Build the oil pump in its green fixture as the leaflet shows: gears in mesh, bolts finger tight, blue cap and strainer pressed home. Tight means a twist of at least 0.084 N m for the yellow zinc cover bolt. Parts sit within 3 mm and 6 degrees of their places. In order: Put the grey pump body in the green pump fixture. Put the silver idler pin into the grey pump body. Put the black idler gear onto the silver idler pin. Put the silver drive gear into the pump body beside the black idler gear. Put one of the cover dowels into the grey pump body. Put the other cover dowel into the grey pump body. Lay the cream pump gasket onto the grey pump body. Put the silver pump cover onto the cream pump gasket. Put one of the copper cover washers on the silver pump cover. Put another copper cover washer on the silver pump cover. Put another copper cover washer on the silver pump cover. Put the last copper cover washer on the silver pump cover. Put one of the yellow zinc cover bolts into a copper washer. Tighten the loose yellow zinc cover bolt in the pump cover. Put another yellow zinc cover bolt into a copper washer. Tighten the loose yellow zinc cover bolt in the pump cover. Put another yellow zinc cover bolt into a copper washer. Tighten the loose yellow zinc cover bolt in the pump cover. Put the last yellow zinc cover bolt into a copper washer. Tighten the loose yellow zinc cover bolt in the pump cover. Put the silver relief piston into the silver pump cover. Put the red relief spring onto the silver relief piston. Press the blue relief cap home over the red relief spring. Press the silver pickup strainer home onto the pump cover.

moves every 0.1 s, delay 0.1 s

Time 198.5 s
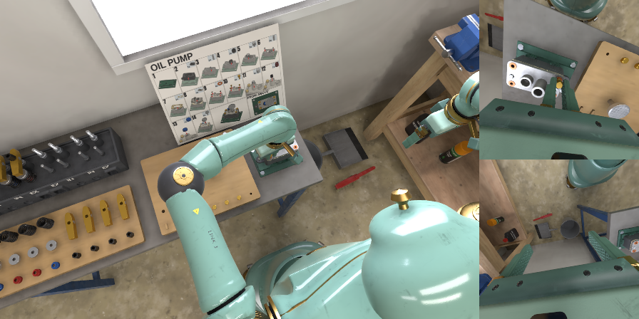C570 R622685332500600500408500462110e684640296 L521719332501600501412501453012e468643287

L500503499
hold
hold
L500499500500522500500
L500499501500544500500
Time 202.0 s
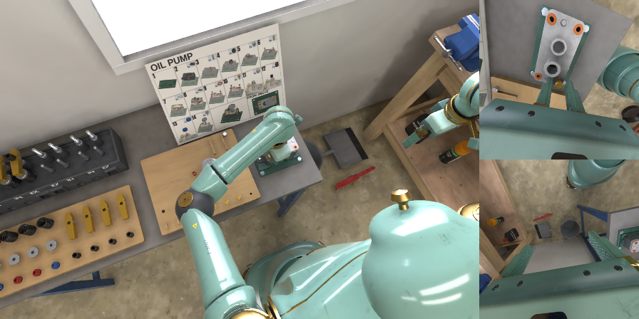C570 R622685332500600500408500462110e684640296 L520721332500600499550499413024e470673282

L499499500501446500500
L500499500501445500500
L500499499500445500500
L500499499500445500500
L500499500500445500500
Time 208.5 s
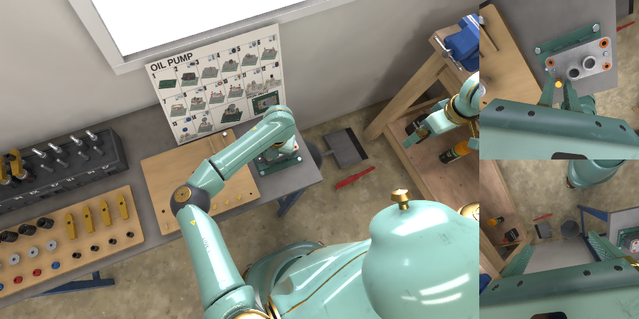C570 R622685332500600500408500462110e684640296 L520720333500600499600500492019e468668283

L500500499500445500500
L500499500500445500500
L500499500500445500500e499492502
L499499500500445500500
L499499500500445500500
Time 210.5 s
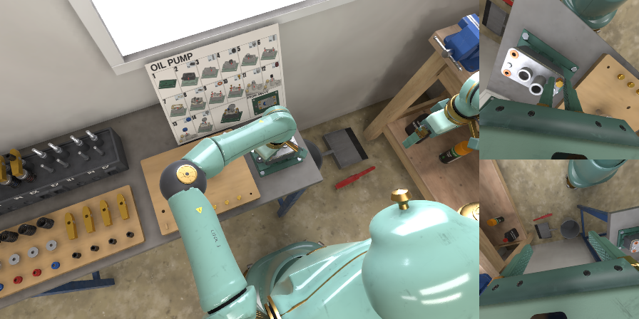C570 R622685332500600500408500462110e684640296 L520720333500600500431500427019e469642287

L501499499500505500500
L501499499500518500500
L501499499500528500500
L500500499500540500500
L500500499500550499500
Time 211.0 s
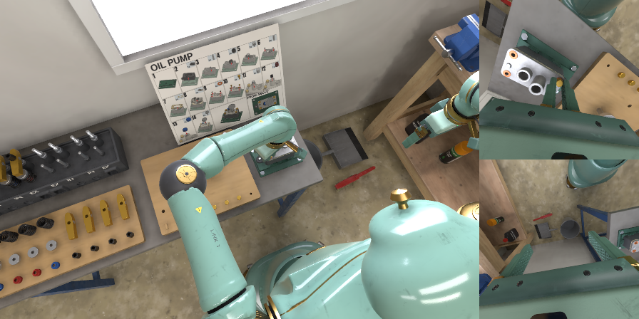C570 R622685332500600500408500462110e684640296 L520720333500600500422500438012e469642287

L500500499500555499500
L500500499500555500500
L500500500500555500500
L500500500500555500500
L500500500500555500500
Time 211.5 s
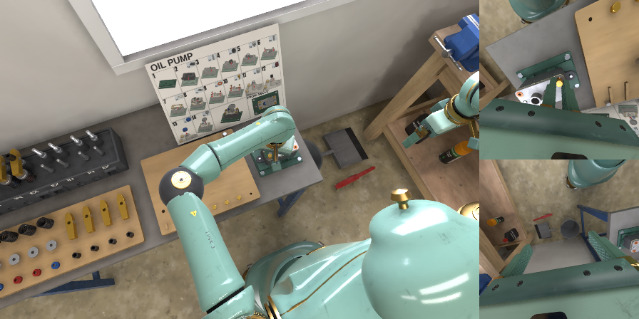C570 R622685332500600500408500462110e684640296 L521720333501600500405501531012e467650286

L500500500500554500500
L499500500500555500500
L499500500500555500500
L499500500501555500500
L499500500501554500500
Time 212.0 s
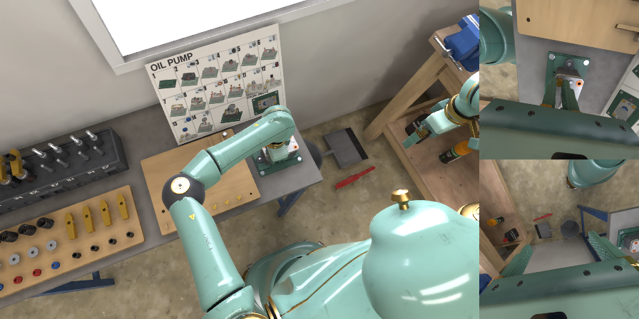C570 R622685332500600500408500462110e684640296 L521720332501600499478501598012e466657285

L499500501501555500500
L500500501500556500500
L500500501501556500500
L500500501501555500500
L500500501501554500500
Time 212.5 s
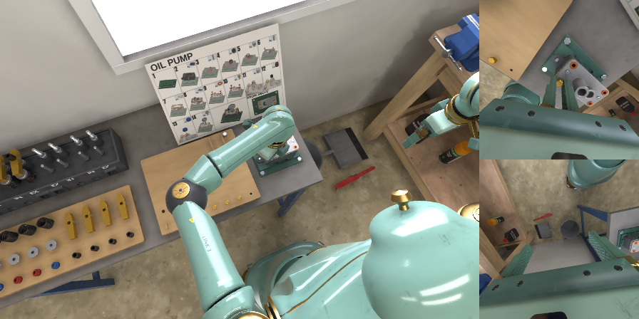C570 R622685332500600500408500462110e684640296 L520720332501600499573500569012e467663284

L500500501501555500500
L500500501501554500500
L500500501500554500500
L501500501500555500500
L501500501500556499500e505515496
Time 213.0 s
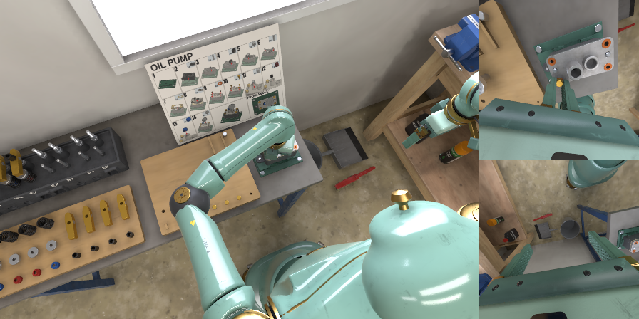C570 R622685332500600500408500462110e684640296 L520720332500600499594500465012e469670283

L501500501501555499500
L501500501501551499500
L501500500500532500500
L501500500500512500500
hold
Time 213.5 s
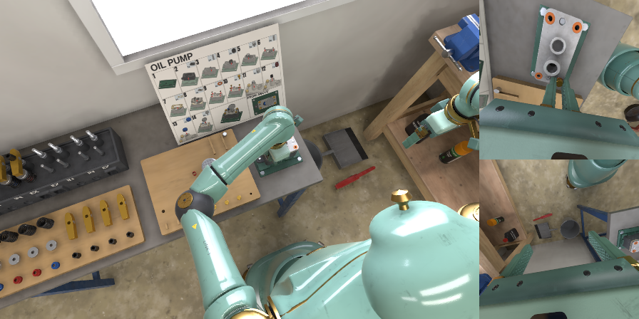C570 R622685332500600500408500462110e684640296 L520721332500600499541500409012e470674281

hold
L501499500500492500514
L501499500500482500507
L501500500501466499500
L501500500501452500500
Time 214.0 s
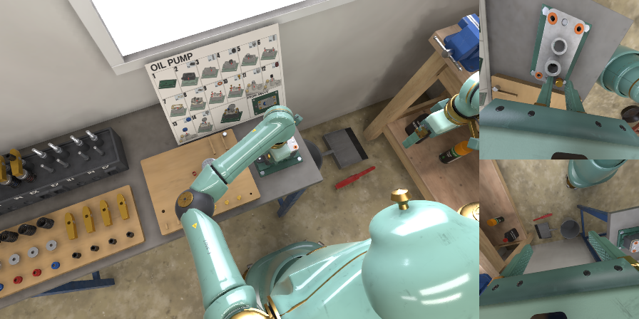C570 R622685332500600500408500462110e684640296 L520720332500600499550499414019e470673282

L500500500500447500500
L501499500500446500500
L500499500500446500500
L500499500500445500500
L500499499500445500500
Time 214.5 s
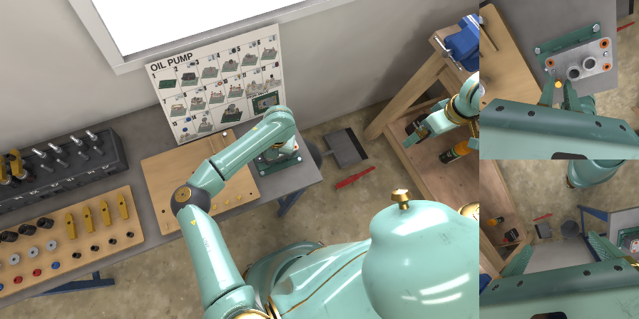C570 R622685332500600500408500462110e684640296 L520721333500600499600500492019e468668283

L500499499500446500500
L500499500500445500500e498493501
L499500500500445500500
L499500500500446500500
L500499500500445500500
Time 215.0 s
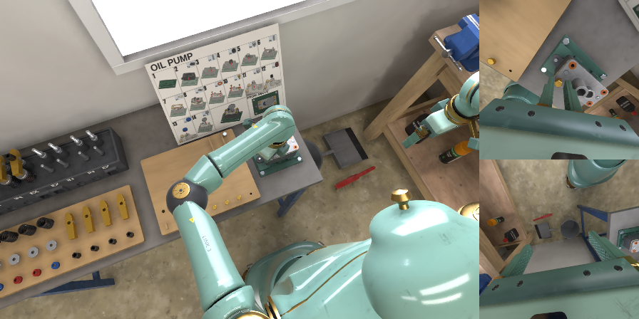C570 R622685332500600500408500462110e684640296 L520721333501600499550500587019e467661284

L500499499500445500500
L500500499500446500500
L499499500500445500500
L500499500500445500500
L500499499500446500500
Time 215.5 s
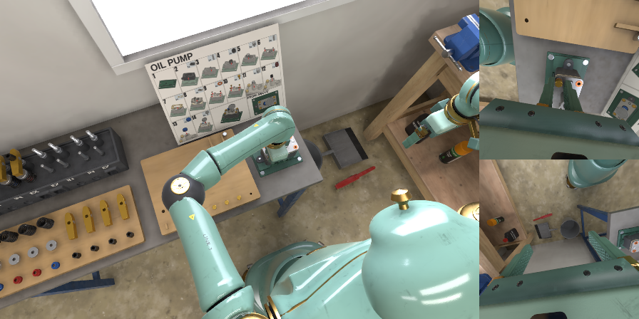C570 R622685332500600500408500462110e684640296 L520720333501600500451500587019e466655285

L500499499500446500500
L500500499500446500500
L500500499500445500500
L500499500500445500500
L500499499500445499500
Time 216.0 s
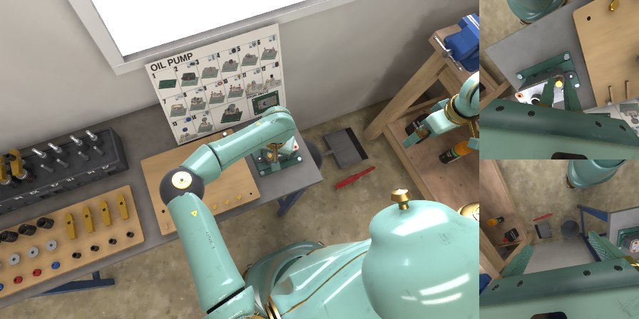C570 R622685332500600500408500462110e684640296 L520720333500600500401500513019e467649286

L500499499500445499500
L500499500500448500500
L501499500500460500500
L500500499500474500488
L500500499500490500500
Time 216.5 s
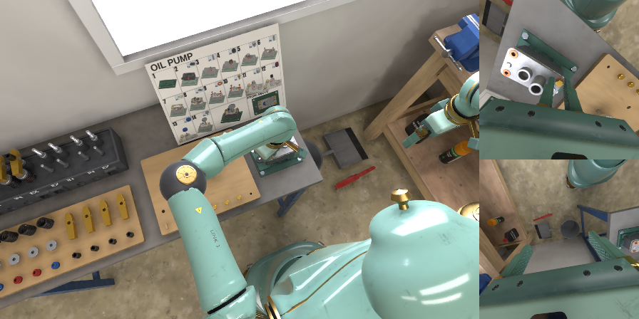C570 R622685332500600500408500462110e684640296 L521720333500600500431500428019e469642287

L500499499500505500500
L500499500500518500500
L500499500500528500500
L500499500500540500500
L500499500500550500500
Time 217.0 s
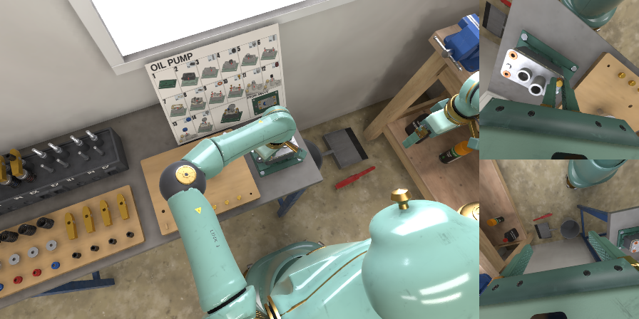C570 R622685332500600500408500462110e684640296 L520720332500600500421500438012e468643287

L500499500500553500500
L500499500500554500500
L500500500500555500500
L500500500500555500500
L500500500500555500500
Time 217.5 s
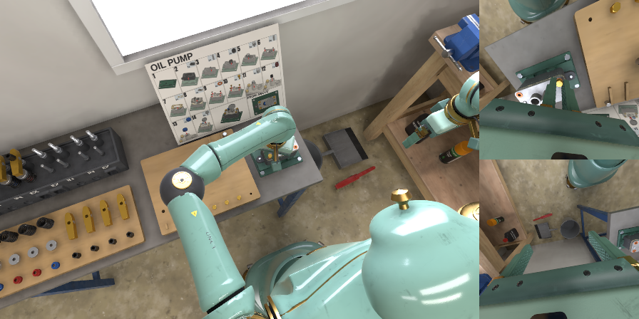C570 R622685332500600500408500462110e684640296 L521720332501600500409501541012e467652286

L500499500500554500500
L500500500500555500500
L500500500500555500500
L500500500500556500500
L500500500500555500500
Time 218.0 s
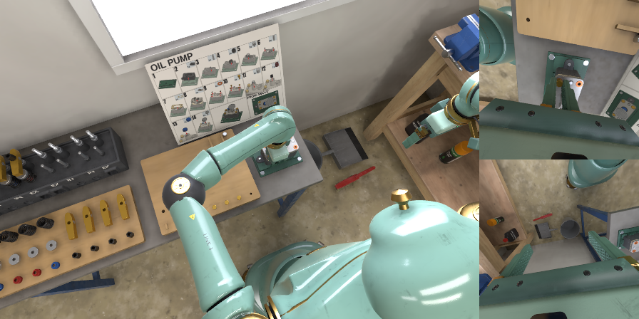C570 R622685332500600500408500462110e684640296 L521720332501600499478501598012e467657285

L500500501500555500500
L500500501500554499500
L500500501500554499500
L500500501501554500500
L500500501501554500500
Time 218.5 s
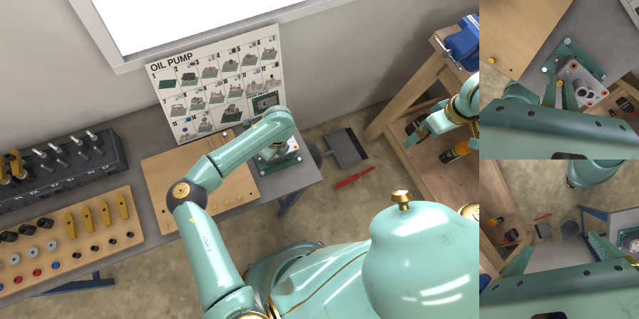C570 R622685332500600500408500462110e684640296 L520721332501600498572501569012e467663284

L500500501501555500500
L500500501501555500500
L500500501500554499500
L501500501500555499500
L501500501501556500500
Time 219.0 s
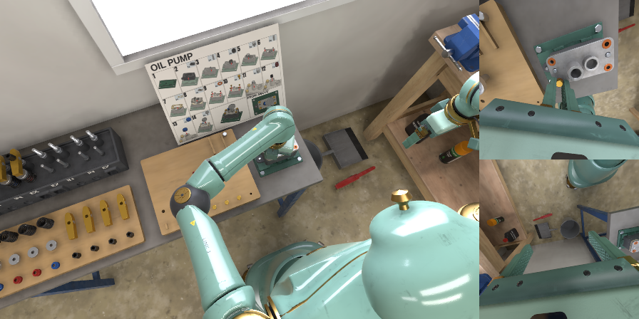C570 R622685332500600500408500462110e684640296 L520721332500600499597500475012e468669283

L501500500501555500500e504514497
L501500500500551500500
L501500500500531499500
L501500500500512499500
hold
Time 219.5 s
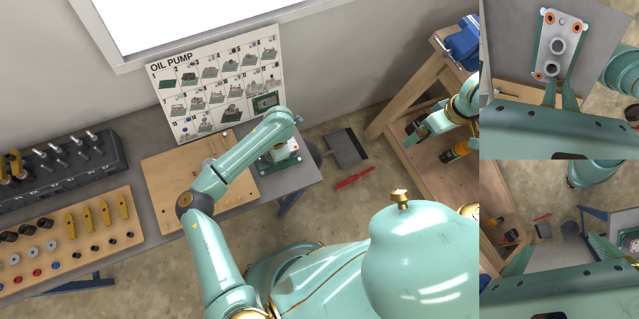C570 R622685332500600500408500462110e684640296 L520721332500600499541499409012e470674281

hold
L501500500500492500515
L501500500500482500507
L501499500500466500500
L500499499500453500500
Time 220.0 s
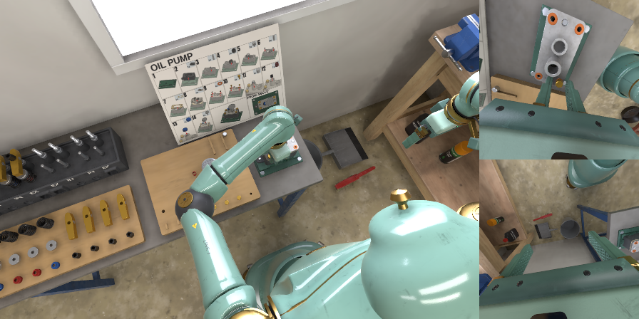C570 R622685332500600500408500462110e684640296 L520721332500600499550499414019e470674282

L500500499500446500500
L500499500500445500500
L500499500500445500500
L500499500500445500500e498492501
L500500499500445500500
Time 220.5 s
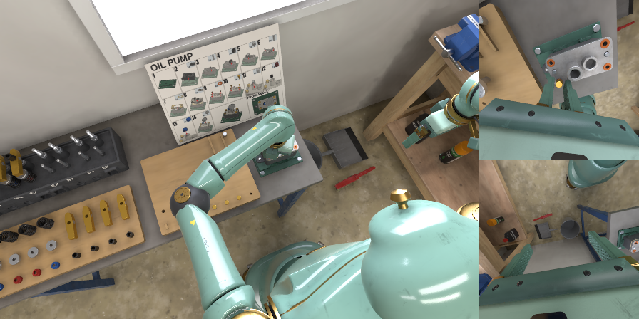C570 R622685332500600500408500462110e684640296 L520721332500600499600500503019e468667283

L500500499500446500500
L500500500500445500500
L500499500500445500500
L500499500500445500500
L500499500500445500500
